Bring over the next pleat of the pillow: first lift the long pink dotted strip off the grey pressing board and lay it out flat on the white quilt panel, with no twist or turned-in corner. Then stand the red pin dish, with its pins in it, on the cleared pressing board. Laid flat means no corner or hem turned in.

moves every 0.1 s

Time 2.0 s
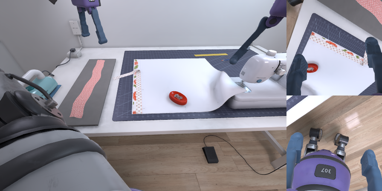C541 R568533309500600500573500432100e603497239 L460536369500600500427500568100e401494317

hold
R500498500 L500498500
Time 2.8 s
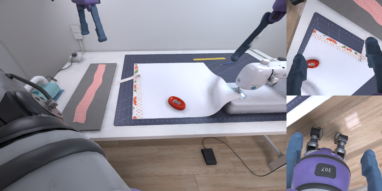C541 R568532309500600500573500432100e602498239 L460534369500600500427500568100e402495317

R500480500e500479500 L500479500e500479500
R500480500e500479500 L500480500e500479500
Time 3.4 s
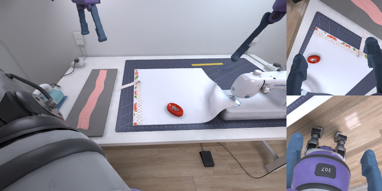C541 R568532309500600500573500432100e602498239 L460534369500600500427500568100e402495317

R500481500e500481500 L500481500e500481500
R500484500e501482500 L500484500e499482500
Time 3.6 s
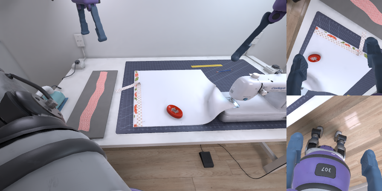C541 R568532309500600500573500432100e602498239 L460534369500600500427500568100e402495317

R500490500e502486500 L500491500e498486501
L500497500
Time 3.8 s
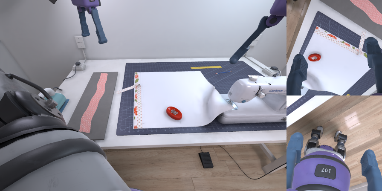C541 R568533309500600500573500432100e603498239 L460536369500600500427500568100e401495317

hold
hold
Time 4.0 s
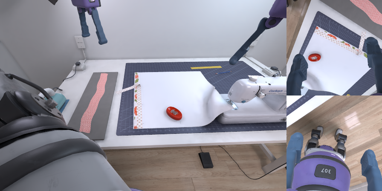C541 R568534309500600500573500432100e603498239 L460536369500600500427500568100e401494317

hold
hold
hold
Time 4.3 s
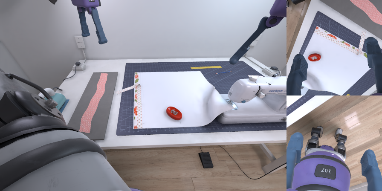C541 R568533309500600500573500432100e603497239 L460536369500600500427500568100e401494317

L499501501
R500500500 L496503502
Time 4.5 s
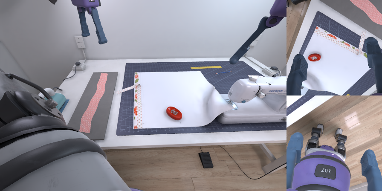C541 R568533309500600500573500432100e603497239 L460536369500600500427500568100e401494317

L493505503
L491508504501500499500e495503496
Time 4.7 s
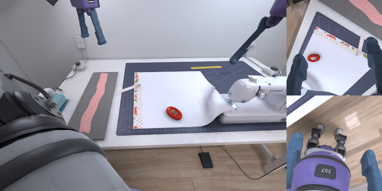C541 R568533309500600500573500432100e603497239 L459537370500600500427500568100e400495317

L489511505e494503494
L486513505501500500500e493505495
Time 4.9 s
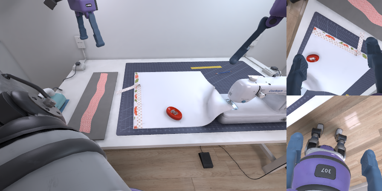C541 R568533309500600500573500432100e603497239 L456540371501600501427500568100e399496316

L484516506501500500500e491508495
L482519507501500499500e490509494
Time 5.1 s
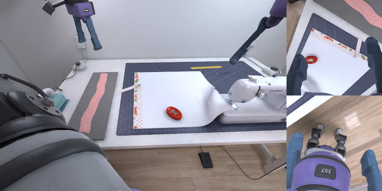C541 R568533309500600500573500432100e603497239 L453543372501600501427500568100e397498314

L480522507501501499500
L479524506501501500500
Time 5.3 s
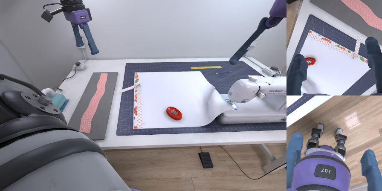C541 R568534309500600500573500432100e603498239 L448548374502600502427500569100e394501313

L478528506501502500500
L478531505501503500500e488516493
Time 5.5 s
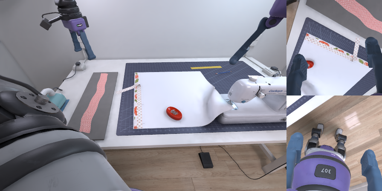C541 R568534309500600500573500432100e603498239 L443555375502600503428500570100e392503311

L479533503501504500500e488518493
L480536502501505499500e489518493
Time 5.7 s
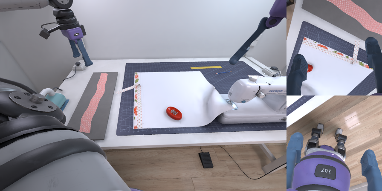C541 R568533309500600500573500432100e603497239 L439562376503600503430500572100e389507310

L482539500500505499500e489519494
L484541498500506500500e490520495
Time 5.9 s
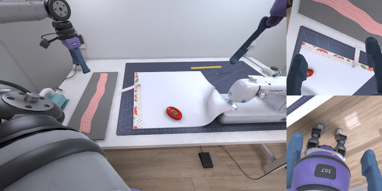C541 R568533309500600500573500432100e603497239 L435571376504600503433501575100e387511309

L486542497500508500500e491521496
L488543495500509500500e492521496
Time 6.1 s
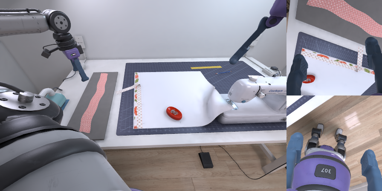C541 R568533309500600500573500432100e603497239 L431580376505600503438501579100e385516308

L490544494500510500500e493521497
L490544493500511500500e494521497
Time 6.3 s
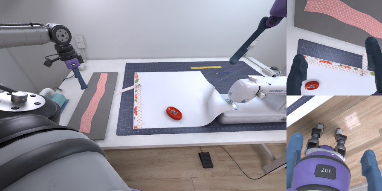C541 R568533309500600500573500432100e603497239 L430588375505600503443501582100e383521307

L489543492500512501500e495520497
L489542490500513502500e495520496
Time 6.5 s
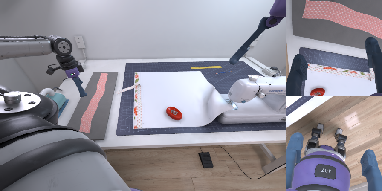C541 R568533309500600500573500432100e603497239 L427600373505600502452501588100e382525306

L489542489501513502500e495518494
L489541489501514502500e496517495
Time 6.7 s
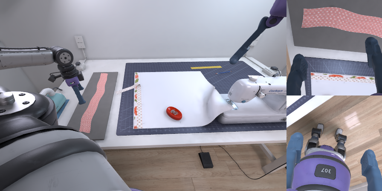C541 R568533309500600500573500432100e603497239 L424609370504600502462500592100e381529305

L490538488500515502500e497516496
L492536487500514502500e498515497
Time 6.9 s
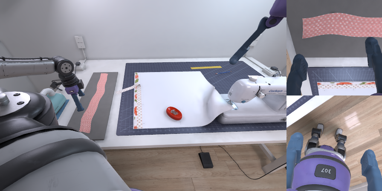C541 R568533309500600500573500432100e603497239 L422618368503600502473499596100e380533304

L493534486500514502500e499514498
L495531486500514502500e498513497
